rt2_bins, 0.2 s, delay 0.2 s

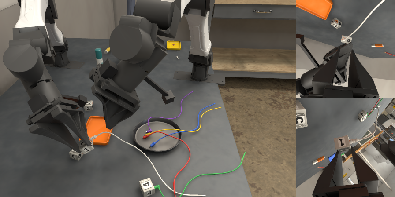R 573 55 88, 50 64 -59, -42 77 49, 24. L 531 109 131, 30 -62 -72, 88 48 -5, 25. Camera 897 274 464, -80 -17 -57, -21 98 -1

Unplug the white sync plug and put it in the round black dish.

0 127 129 129 130 128 130 208 130 128 129 128 126 129 172
